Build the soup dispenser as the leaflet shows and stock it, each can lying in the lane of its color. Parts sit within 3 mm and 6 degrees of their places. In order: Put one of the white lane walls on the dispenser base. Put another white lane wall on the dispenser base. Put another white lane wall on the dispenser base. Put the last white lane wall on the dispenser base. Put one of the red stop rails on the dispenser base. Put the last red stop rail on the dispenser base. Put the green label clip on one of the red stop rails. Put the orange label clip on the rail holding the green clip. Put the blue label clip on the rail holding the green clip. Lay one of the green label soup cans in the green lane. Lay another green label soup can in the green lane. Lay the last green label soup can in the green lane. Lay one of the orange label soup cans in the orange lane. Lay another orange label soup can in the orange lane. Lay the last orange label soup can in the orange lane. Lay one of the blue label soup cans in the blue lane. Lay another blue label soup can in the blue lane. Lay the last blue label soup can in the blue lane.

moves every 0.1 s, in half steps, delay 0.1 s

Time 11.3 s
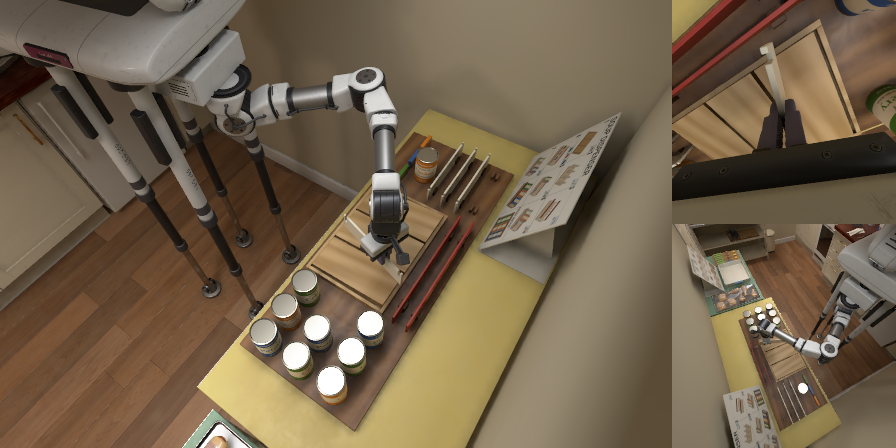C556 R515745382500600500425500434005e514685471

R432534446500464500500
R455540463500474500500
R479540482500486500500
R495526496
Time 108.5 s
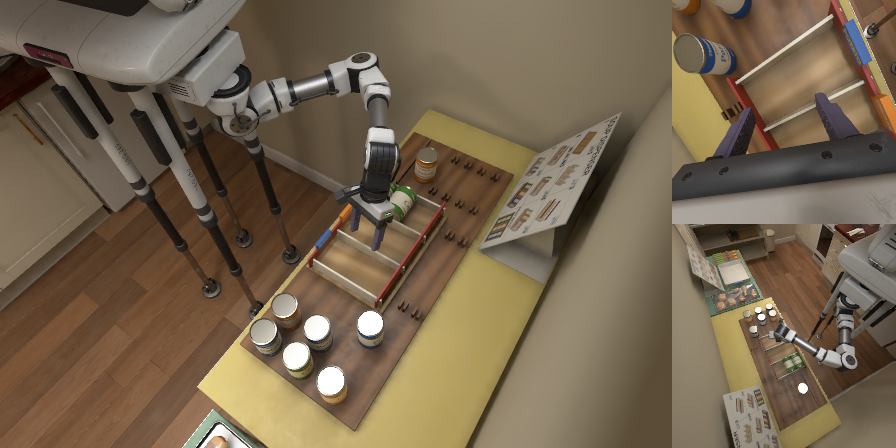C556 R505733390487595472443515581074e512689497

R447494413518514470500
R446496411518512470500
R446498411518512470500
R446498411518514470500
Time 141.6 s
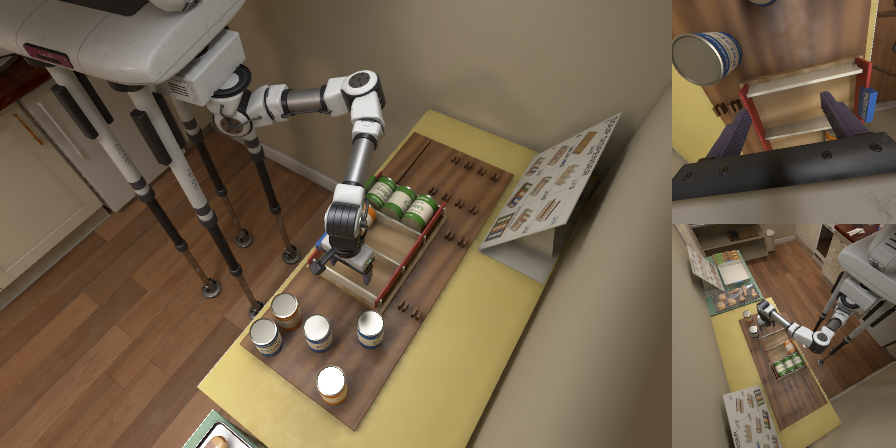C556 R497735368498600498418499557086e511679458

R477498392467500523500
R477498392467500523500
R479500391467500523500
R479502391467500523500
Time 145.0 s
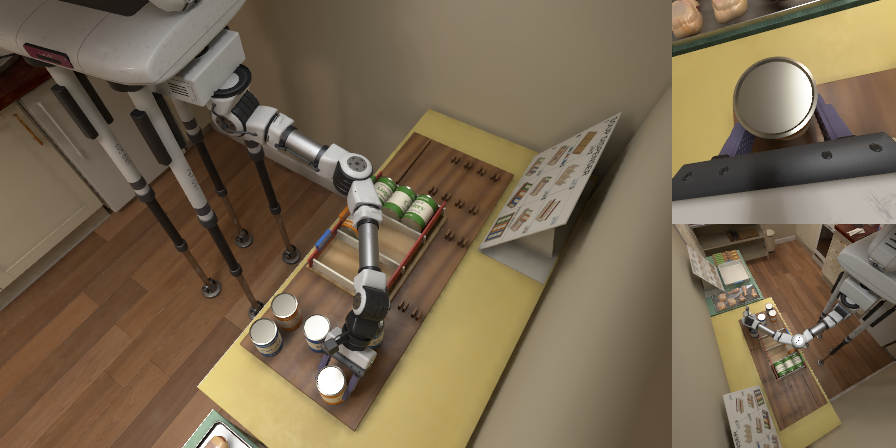C556 R485760312458571443418498558065e502719436

R500426500
R502412504501500497500
R507410517511500491500
R514418533522500486500
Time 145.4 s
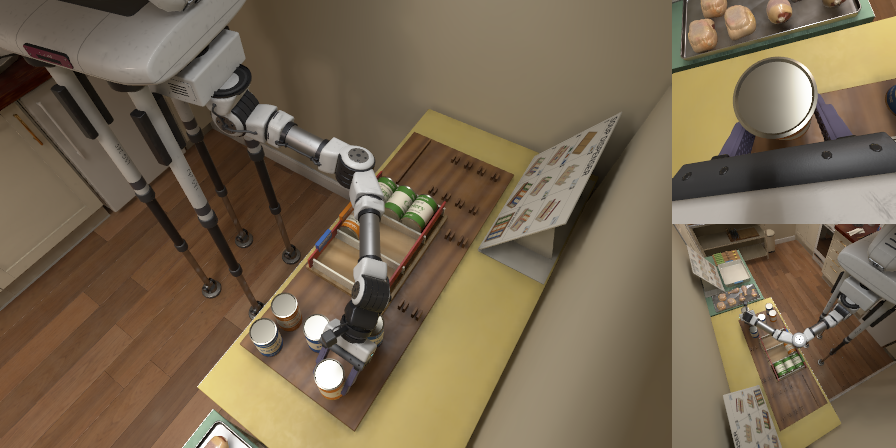C556 R486744313460573445418499557065e504709436

R522434556528500480500
R530450575531500478500
R537464587531500478500
R538472593531500478500
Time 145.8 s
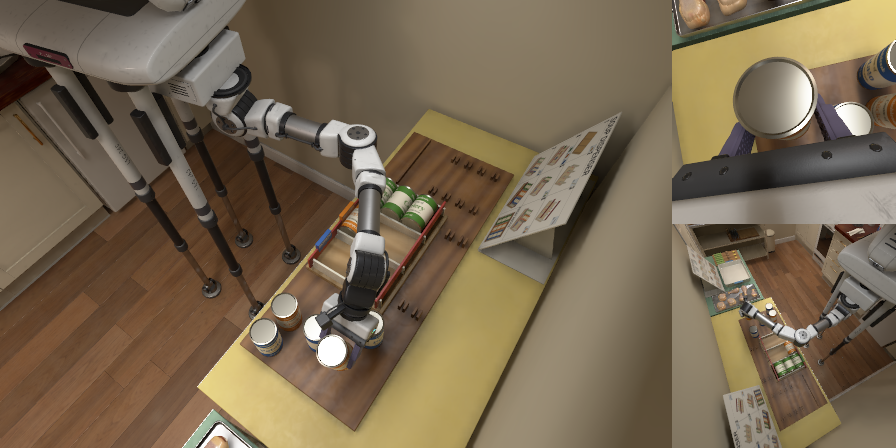C556 R491732327473588462418499557065e506693440

R537480596533500477500
R538484598533502477500
R540488597533502477500
R541492599533500477500
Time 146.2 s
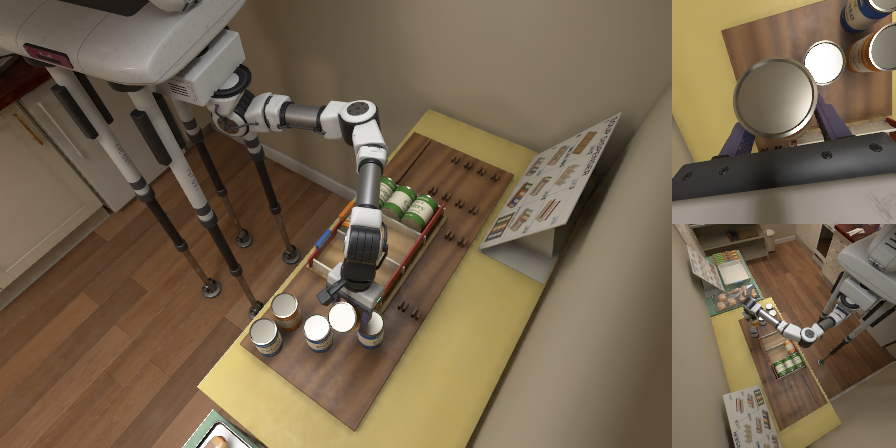C556 R499729347488598483418500558065e508682447

R539496600533500477500
R540498601533500477500
R540500601533500477500
R539504600533500477500
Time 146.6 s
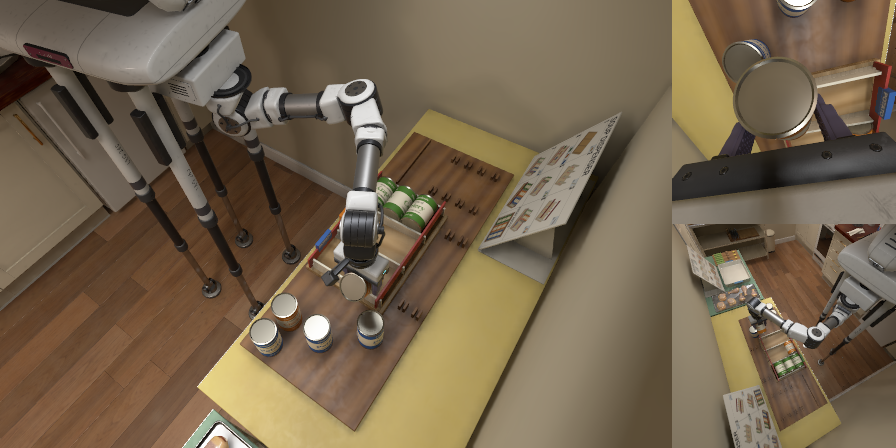C556 R507729367505600506418500558065e508673455

R539508600533500477500
R539508600533500477500
R538512598533498477500
R538518598533498477500
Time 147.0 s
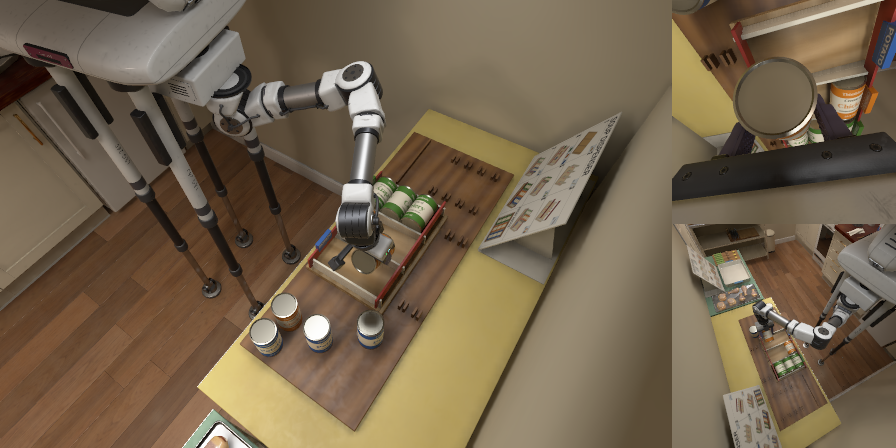C556 R515731388521594529418501557065e508667461

R536526594533500477500
R534534591533500477500
R530544579532500480500e505512504
R525554566531500481500
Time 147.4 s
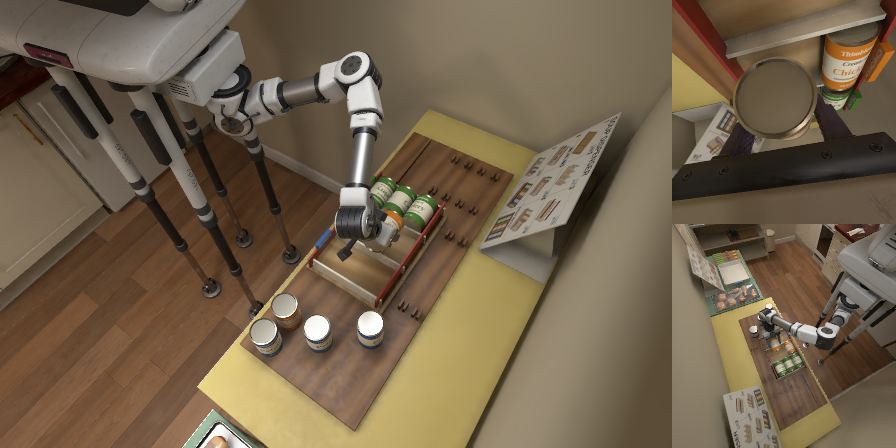C556 R522738406535580549418501557065e508666465

R515556540522500486500
R505548518513500491500
R500528504507500496500
hold
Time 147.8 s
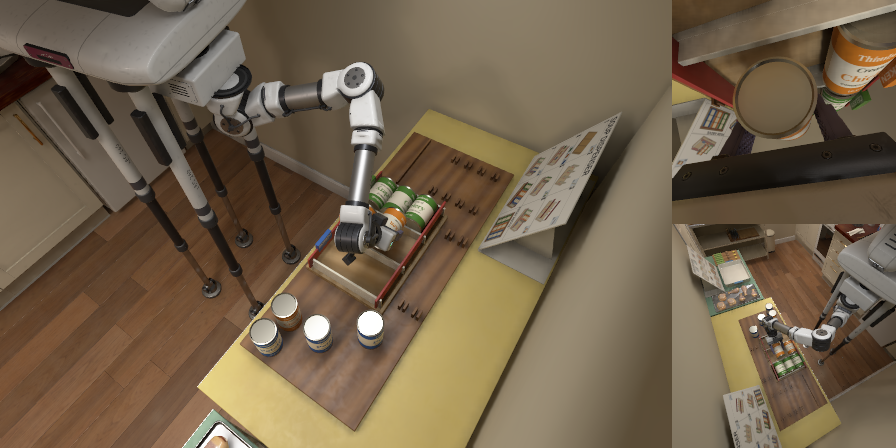C556 R524747412541571558418500557065e509671461

hold
hold
R499504498499500498500
R499512498
R497522499
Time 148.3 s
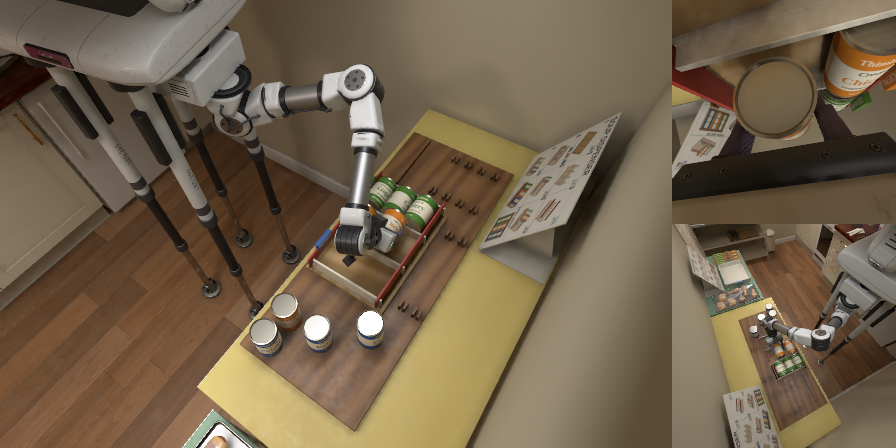C556 R524748411541571558418501557065e509672461

R500528500
R500530500
R500530500
R498526501
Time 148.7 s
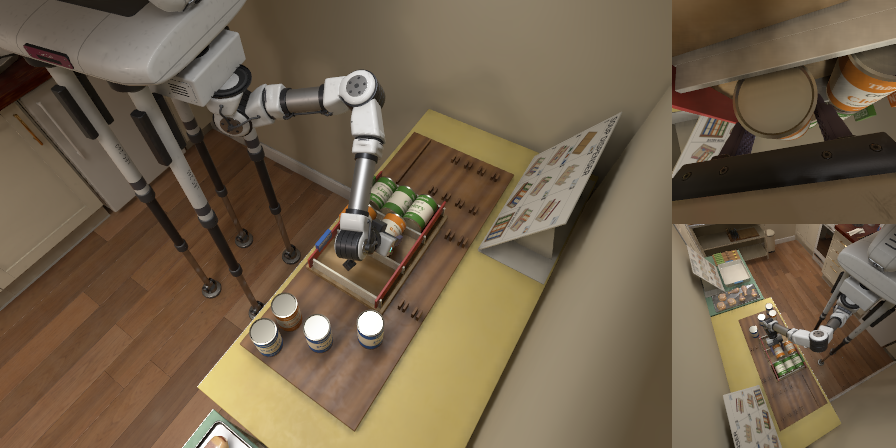C556 R524754411541571558418501557065e510676459

R500516500
R499506498
hold
hold
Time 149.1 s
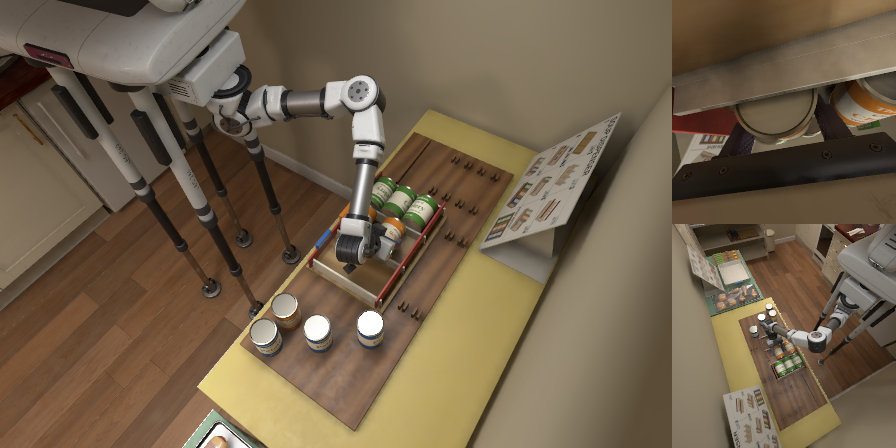C556 R524758411541571558418501557065e510677459

hold
R498500501500502500510
R498500501500502500504
hold
hold
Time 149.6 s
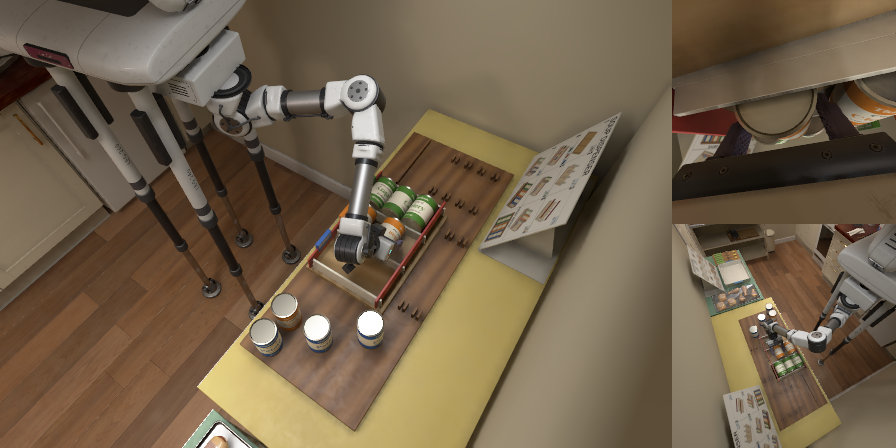C556 R524758411542571557419501558069e510677459

hold
hold
R497492504
R489476509
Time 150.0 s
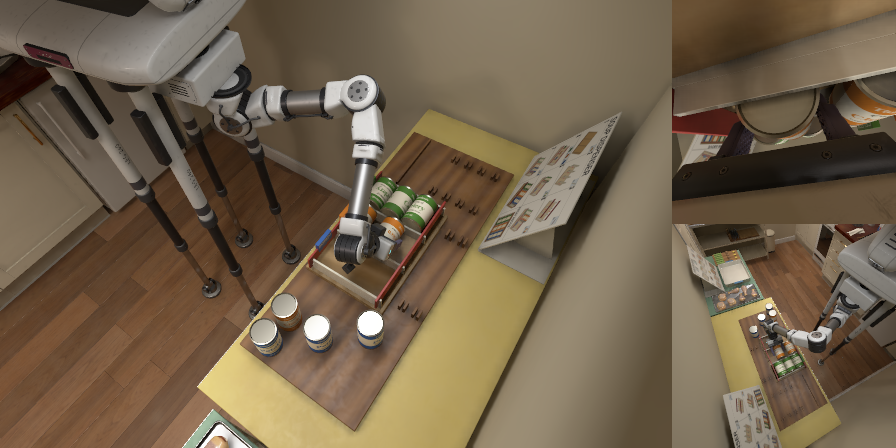C556 R524757412542571557419501558069e510677459

R483468511
R482474512
R485482510
R489484509
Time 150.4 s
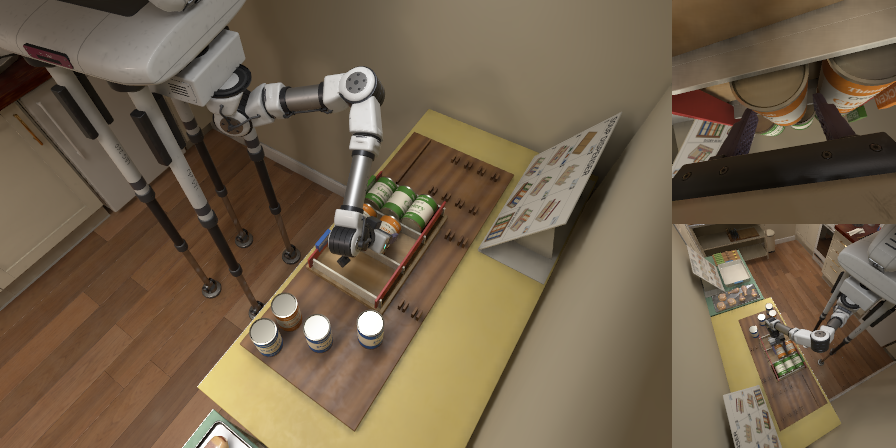C556 R520752414542571557419501558069e510672462

R494482506
R496482505
R496486502
hold
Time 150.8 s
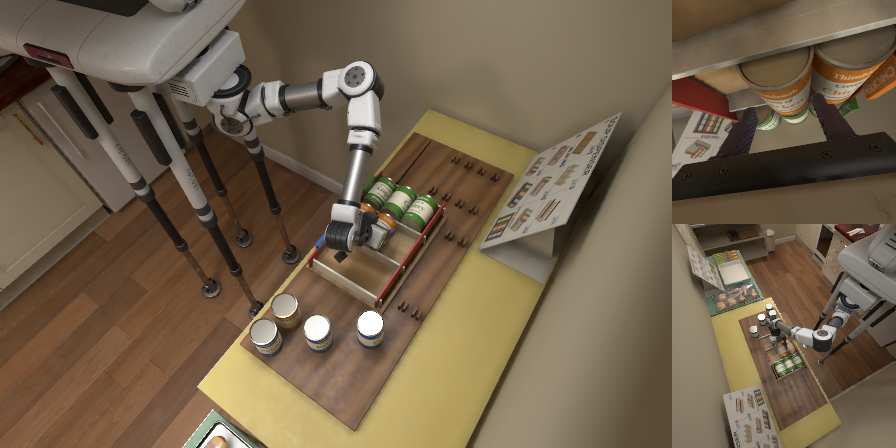C556 R519748415542571557419501558069e509670463

hold
hold
R498484496496498502500
R492470490492498507517
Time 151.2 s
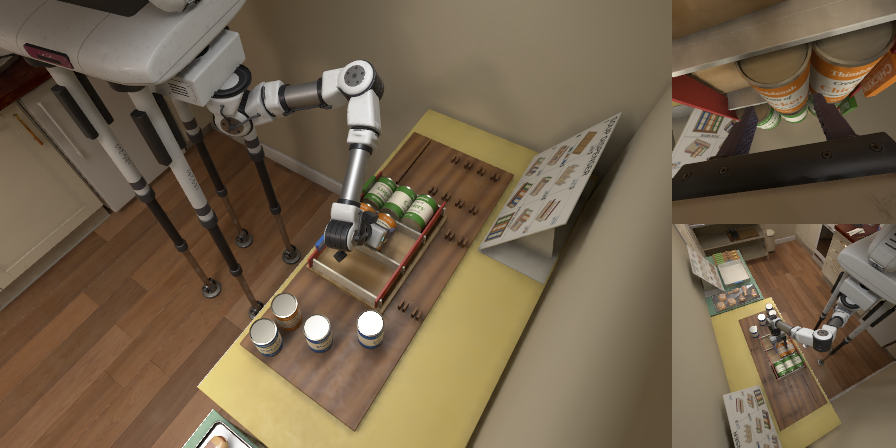C556 R519747415541571557418501558069e509669464

R475466475483500511500
R458474461476500518500
R448480451469500522500
R443486447467500523500
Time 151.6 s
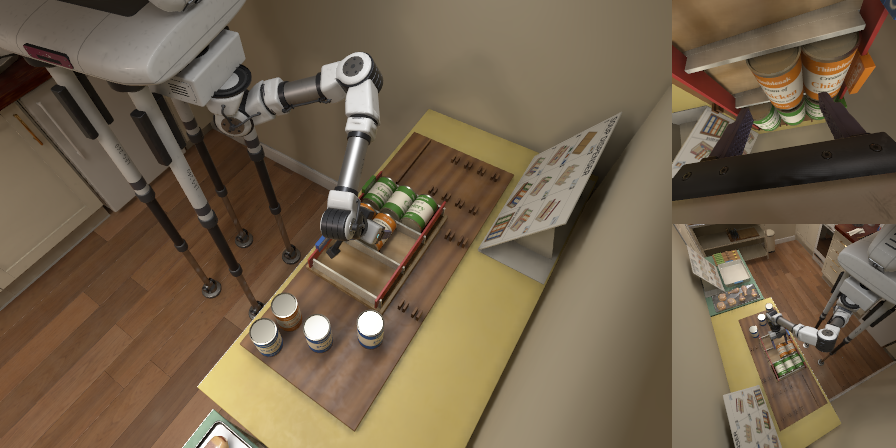C556 R512741407532584544418501557086e509667468

R441490446469500522500
R440492444470500524500
R441492443468500525500
R442494445468500525500
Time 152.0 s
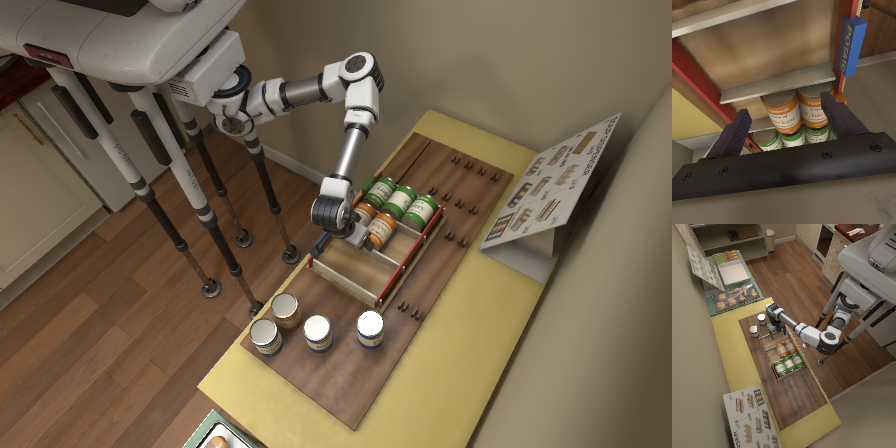C556 R499739396517596523418501557086e510671470

R441494446467500523500
R440496444467500523500
R440494444469500522500
R440496444470500524500
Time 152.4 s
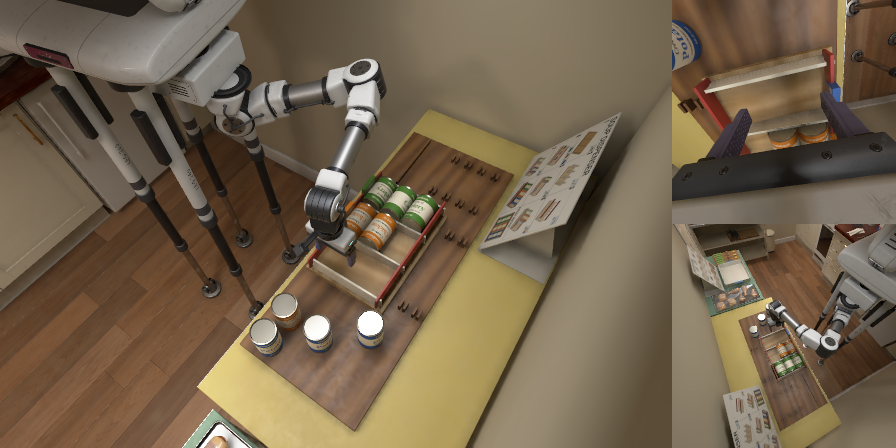C556 R487738385501600501418501557086e512677471

R440496444468500525500
R441496443467500523500
R441496443467500523500
R440498444467500523500e507562496
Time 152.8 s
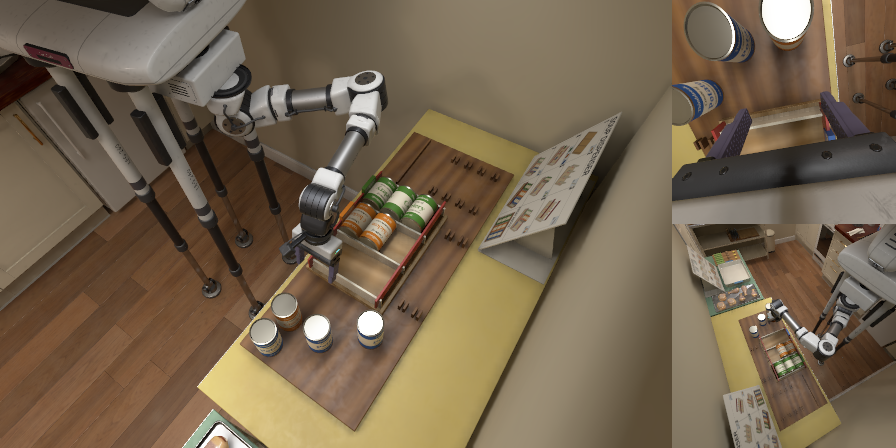C556 R474737373485596478418500557086e514686471

R440500444468500525500e505568493
R440502444468500525500e503564494
R441508446467500523500
R446514452469500519500
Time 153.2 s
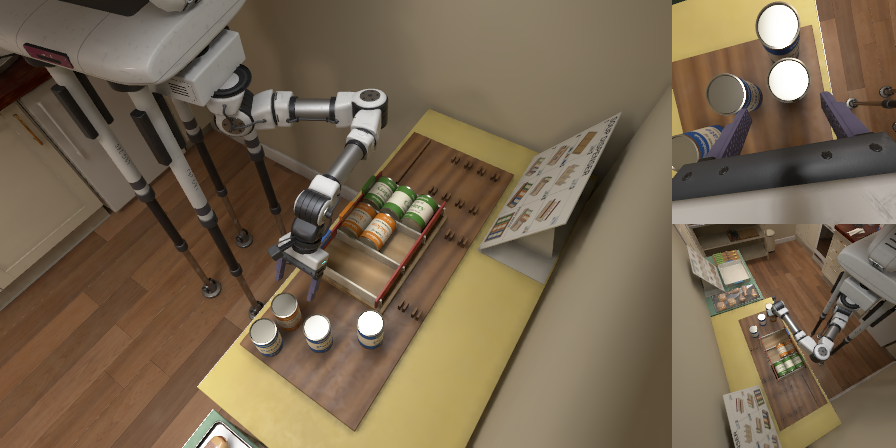C556 R462738361469585457418499557086e515699470

R462524468478500514500
R482530485487500509500
R494522494494500506500
R499508498496500502500
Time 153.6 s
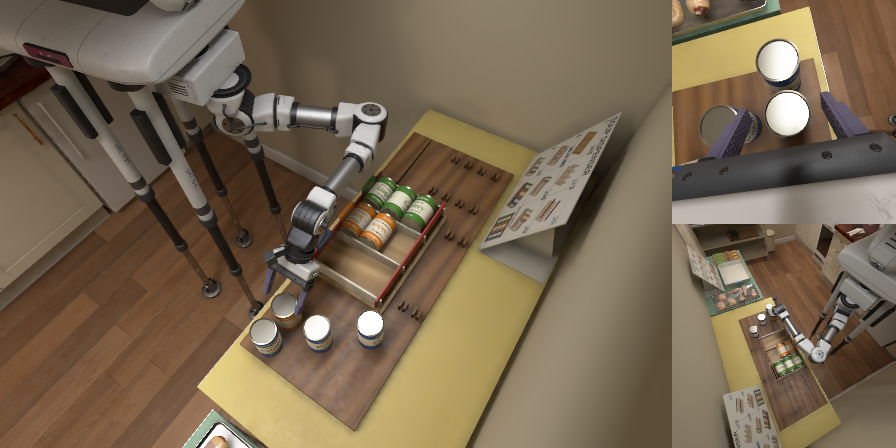C556 R457743357463577448418499557086e514708470

R500500500
hold
R500502500
R501512502
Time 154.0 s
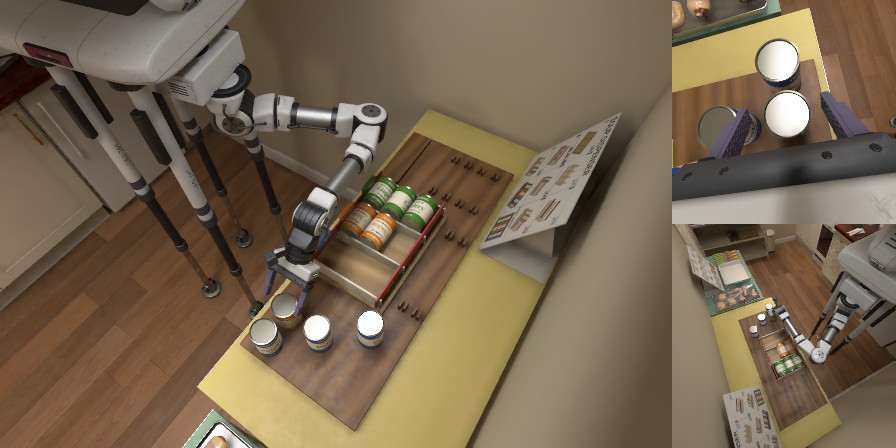C556 R457743357463577448418500557086e514709470

R501526502500502500500
R501552502
R500572500
R500572500
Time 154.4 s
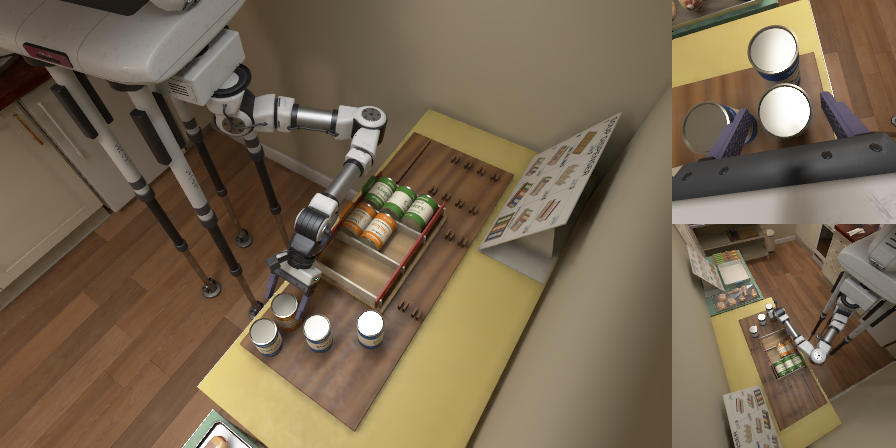C556 R457753357463577448419500558086e513714471

R498558501500500500460
R499536503500500500460
R500516500500500500460
hold
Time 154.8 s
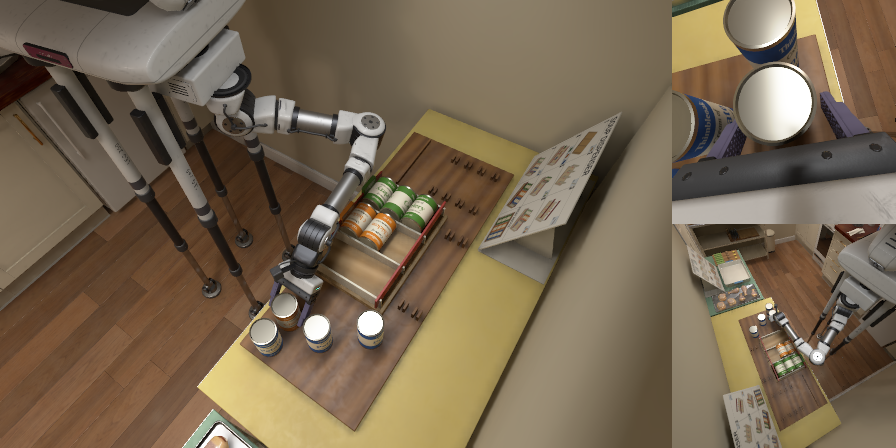C556 R457761357463577448419500558070e513718472

R500500500500500500460
R500500500500500500490
R500500500500500500490
R500500500500500500490
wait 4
R500478500
R503454501502500499500
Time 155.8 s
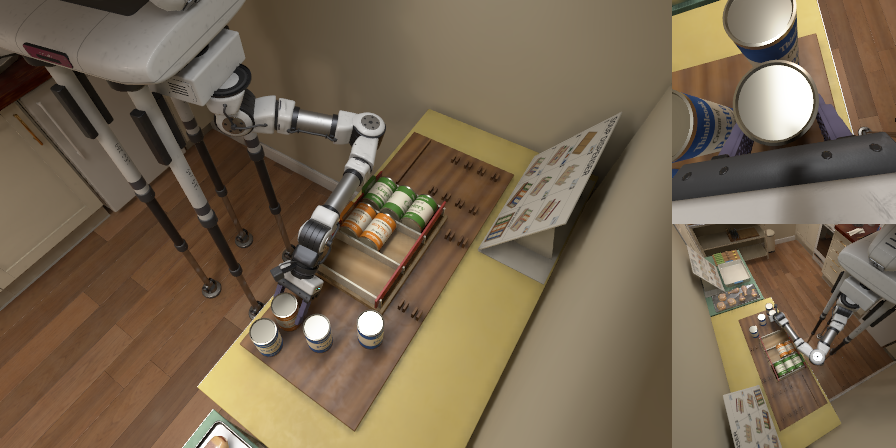C556 R457761357463577448418500558065e513718472

R516430507511500491500
R535420515521500484500
R561426524528500480500
R581442531531500478500
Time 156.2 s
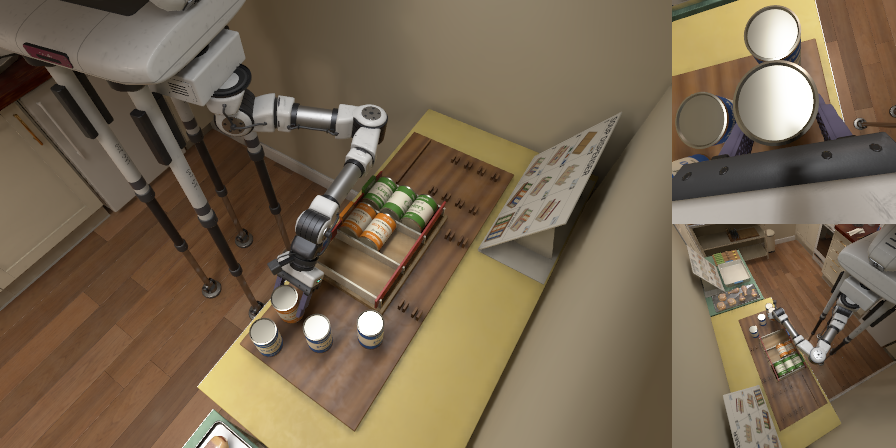C556 R461747359469584456419500558065e514702469

R596458534533498477500
R602468535532500475500
R604478539532500475500
R606484540532500475500
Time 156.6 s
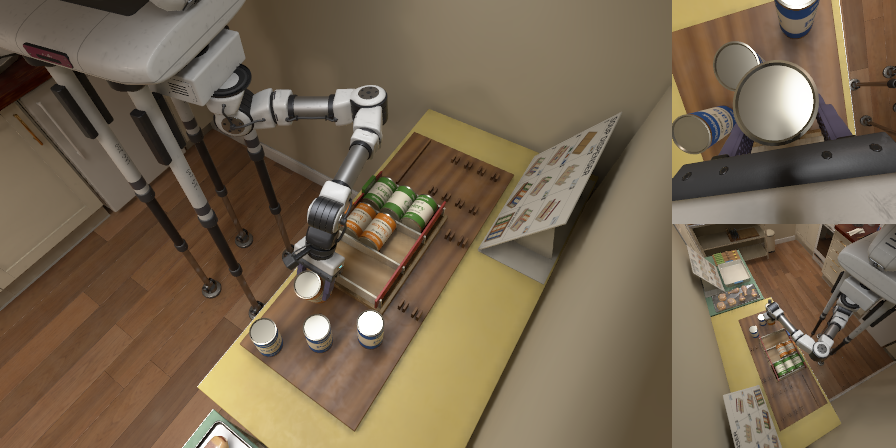C556 R481739366483596477419500558065e514687467

R607488541535498476500
R607490541535498476500
R609494540534500474500
R609498540534500474500
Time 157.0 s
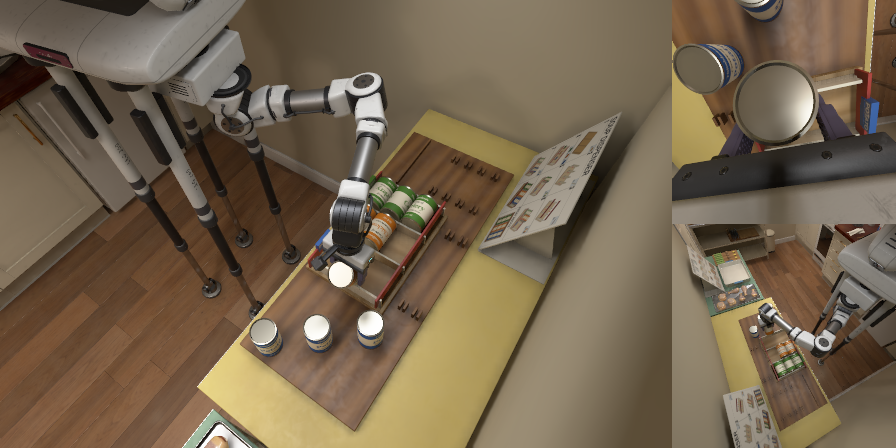C556 R502737375500600501418499557065e512678464

R607502541534500474500
R607504541532500475500
R607506541532500475500
R607510541534500474500
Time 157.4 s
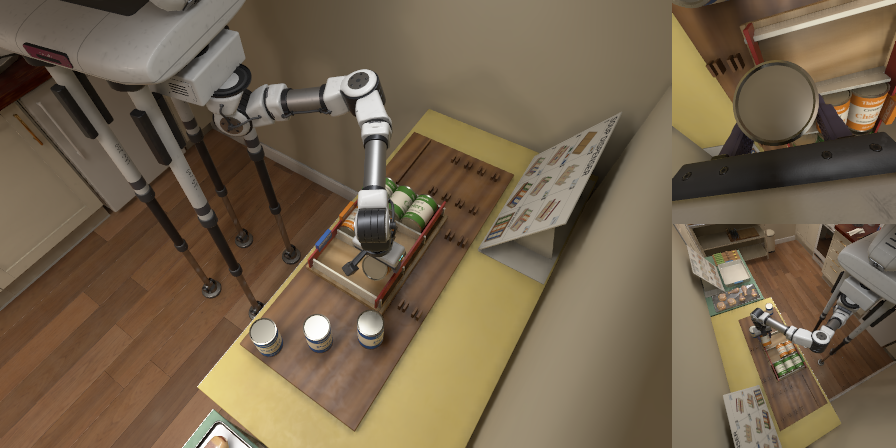C556 R524738383516596523418500557065e510674459

R606516540534500474500
R604520539534500474500
R599528539534500474500
R593540536535500476500
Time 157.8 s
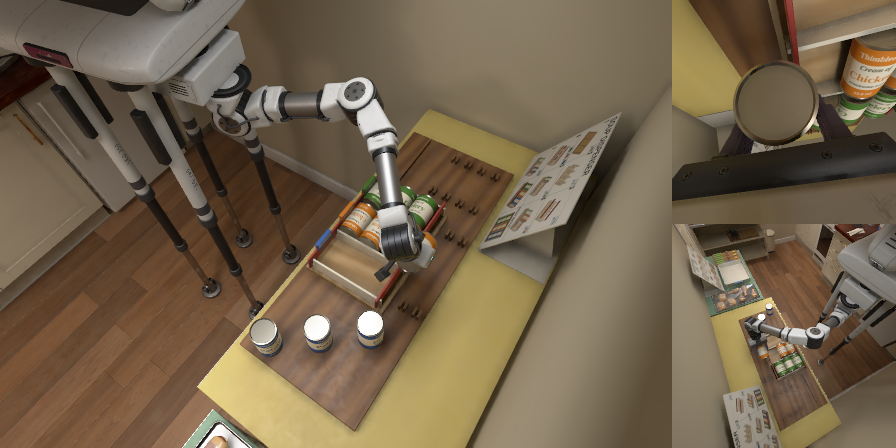C556 R546742391532583545418500557065e508676450

R576558531533500477500
R556570524531502478500
R530568513519502485500
R512556505
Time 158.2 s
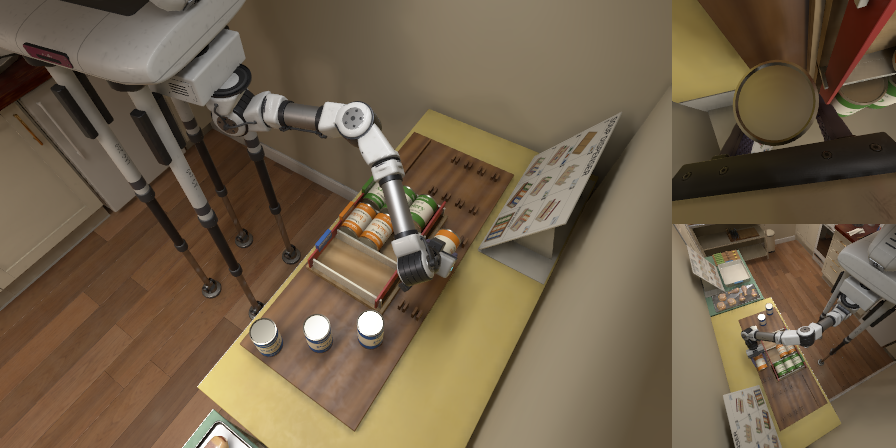C556 R560754396543566562418500557065e506687441

R504530503
R500512500
hold
hold
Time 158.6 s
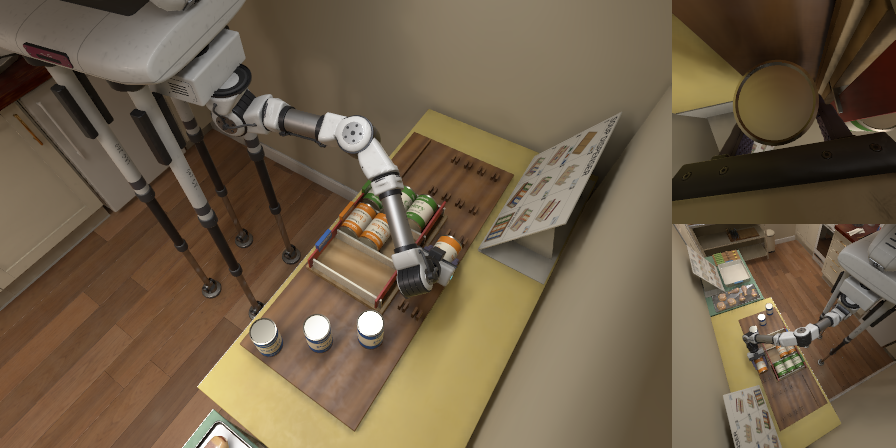C556 R560760396544565562418500557065e506690440

R500502500502500499500
R501508502
R500514500502500499500
R500516500
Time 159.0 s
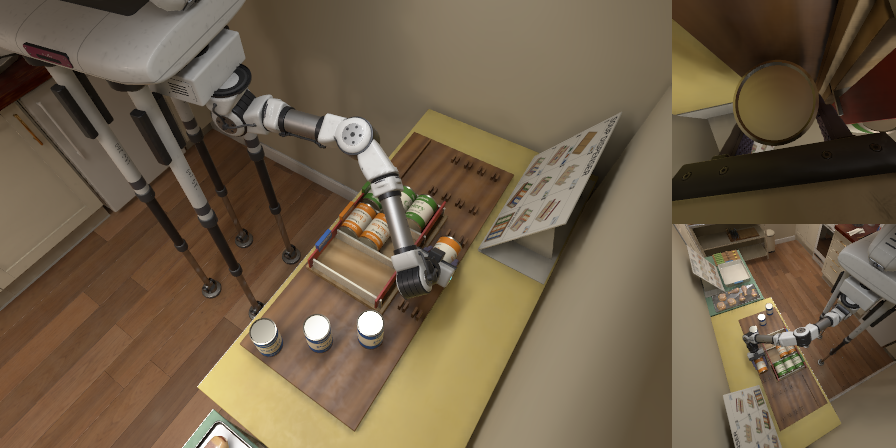C556 R560762396544564563418500557065e506691439

R498514501
R498510501
hold
hold
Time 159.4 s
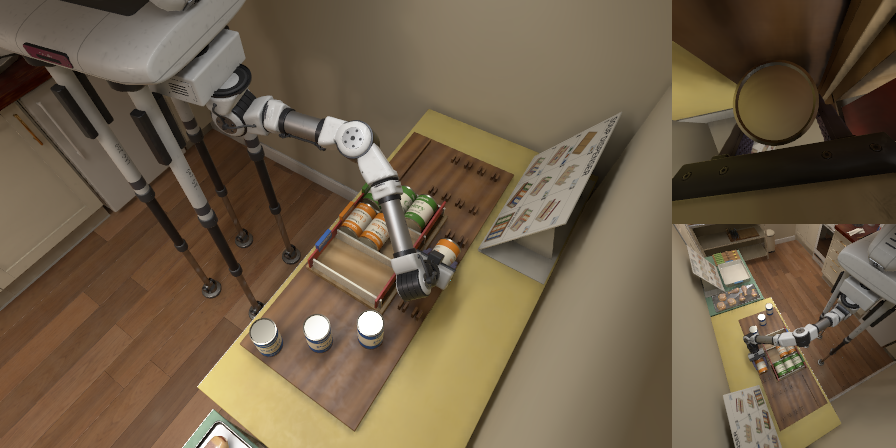C556 R560764397544564563418500557065e506693439

R500502500500500500510
R500502500500500500504
hold
hold
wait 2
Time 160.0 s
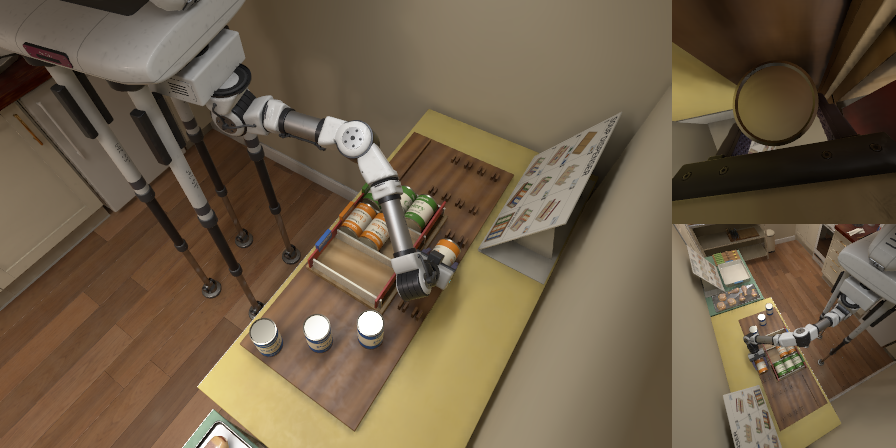C556 R560765396544564563418500557069e506693439

hold
hold
R500478500
R500458500
R500448500499496498500
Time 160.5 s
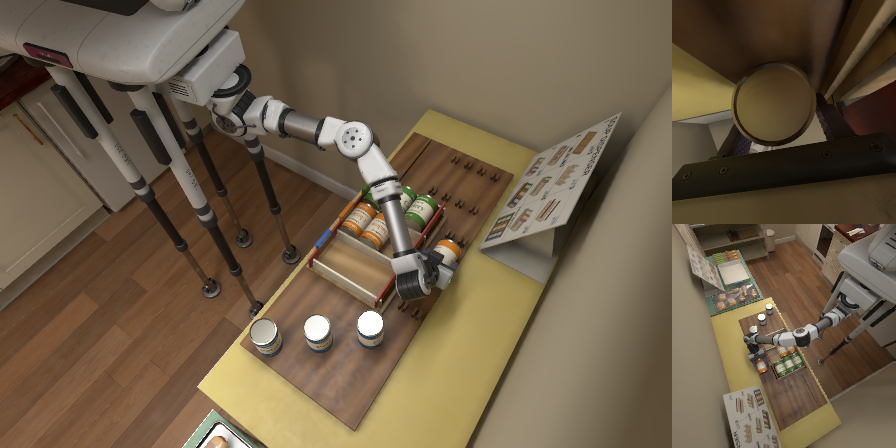C556 R560762396544564563418500557069e506690439

R500456500495492498500
R499470498490484499500
R496484502485476497500
R496490500480470497500
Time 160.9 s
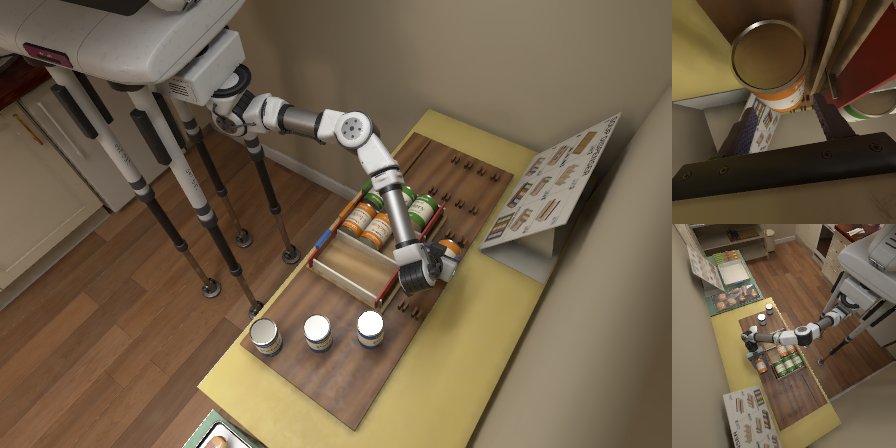C556 R560754396540567563414504550069e506687440

R497490499479468495500
R497490499479468495500
R497492499477468496500
R497490499477468496500
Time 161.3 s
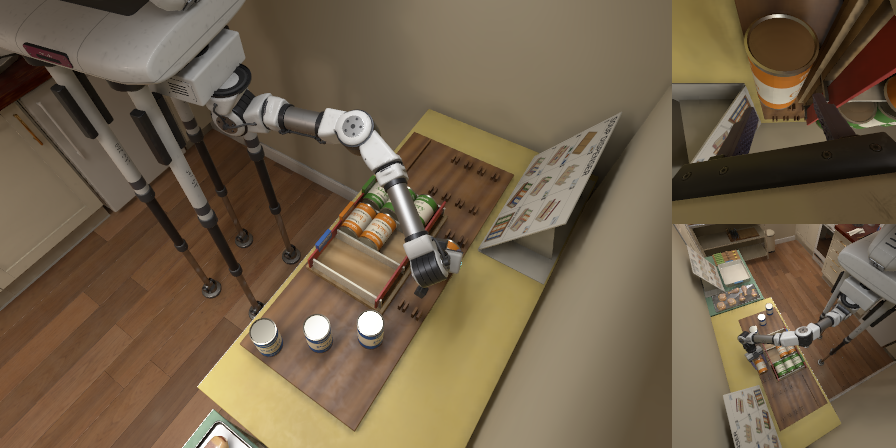C556 R559752396528575560405513528069e507687442

R497490499480468497500
R497490499480468497500
R497492499477468496540
R499492498477468496540
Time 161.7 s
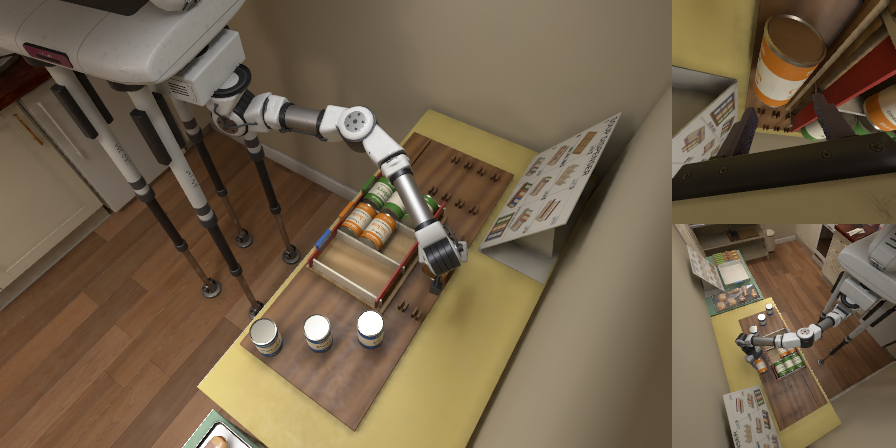C556 R558750396516583553402517503069e508686445

R499490498479468495540
R500490500479468495539
R500490500477468496500e511500533
R501492502478468498500e511506533
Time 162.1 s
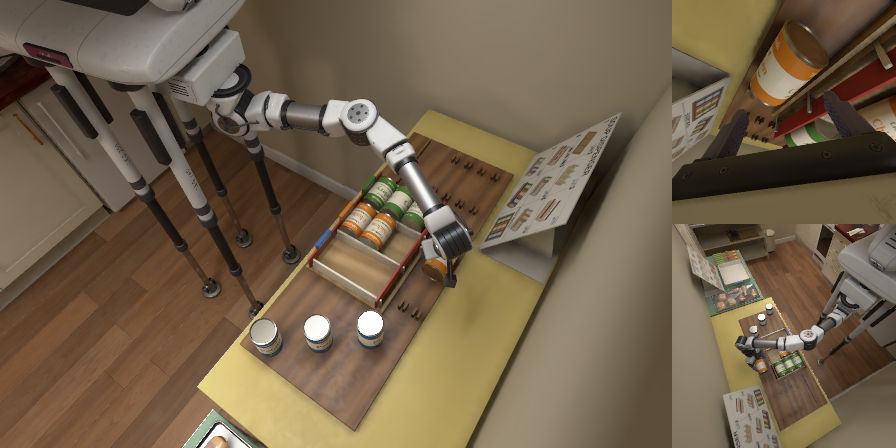C556 R558748396508590542405519477107e510686451

R500494500478470498500e511504533
R502498499480470497500
R504504503479468495500
R503510501477468496500
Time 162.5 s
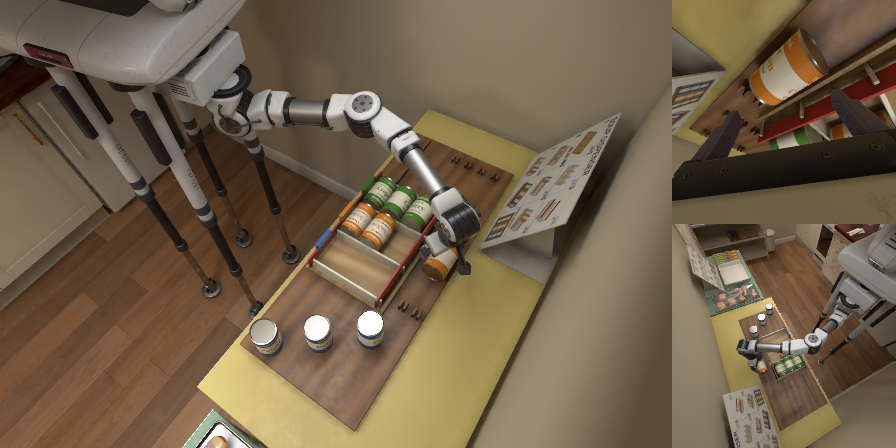C556 R559747396501596529413515454110e512686458

R502512499477468496500
R500514496478468498500
R500514496478468498500
R500512496480468497500
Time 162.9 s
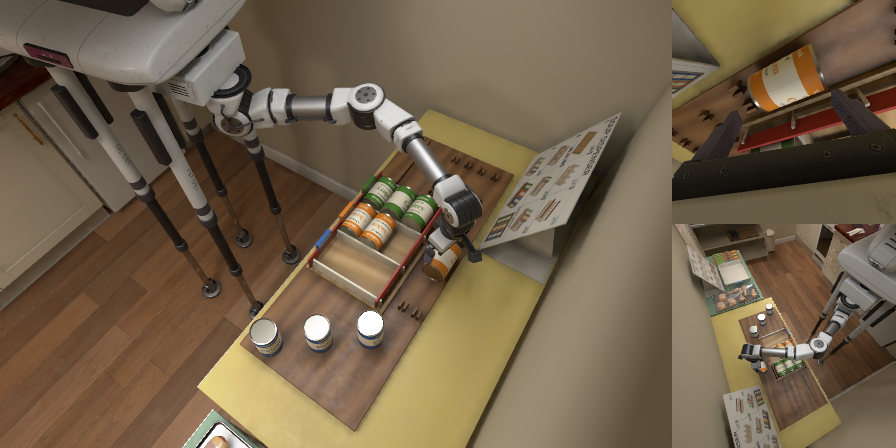C556 R559750396498599514427508432110e514688467

R500512496480470497500
R500514496485478497500
R501514497489486497500
R499510498
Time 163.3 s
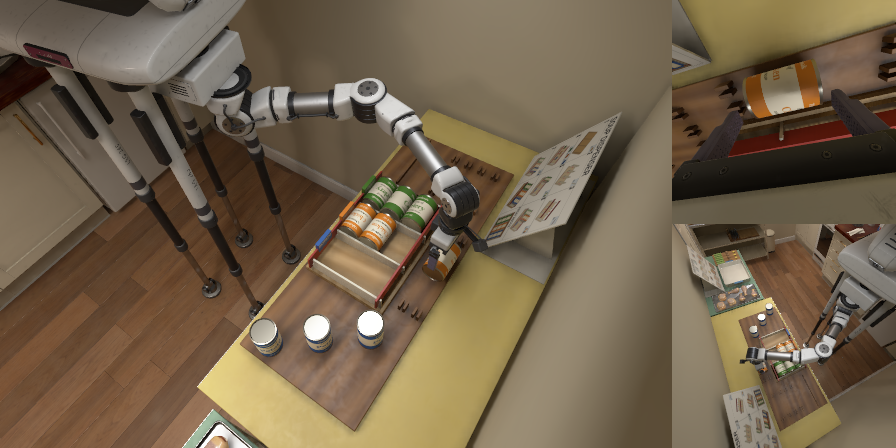C556 R559752395499600501441501419110e514690473

R500504500498498501500
hold
R500500500500500500500
hold
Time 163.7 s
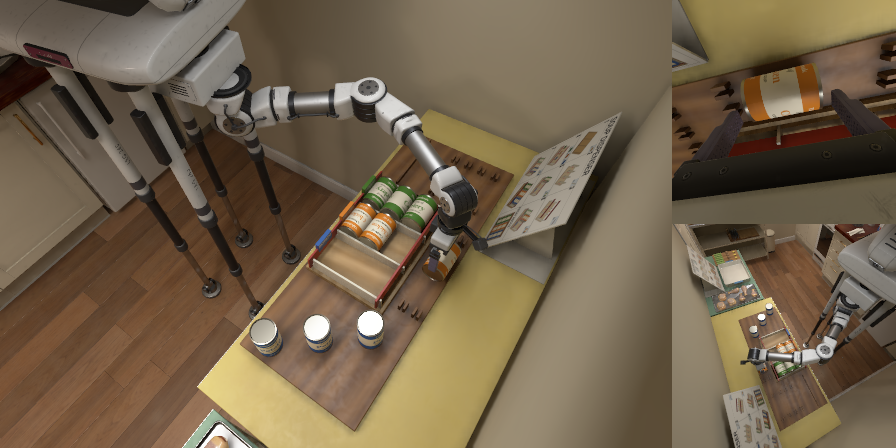C556 R559753395499600500443499418110e515691474

hold
R501508502
R503518501
R503528501
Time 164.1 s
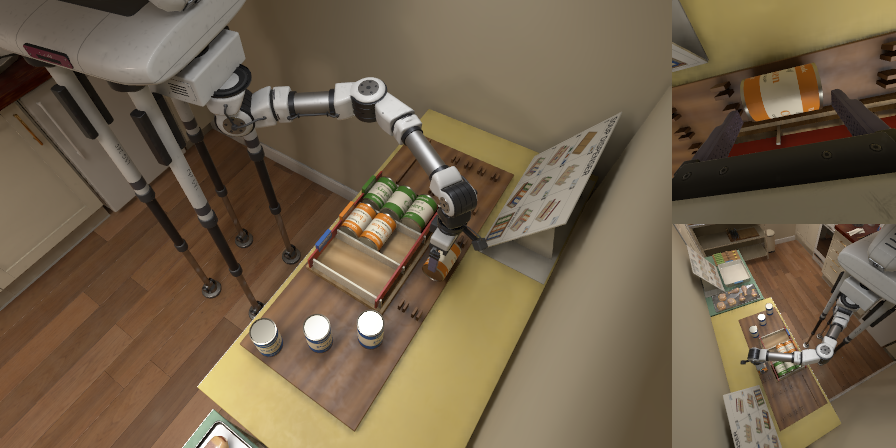C556 R559754395500600500442500418110e515692474

R500532500
R500530500
R500524500
R500516500
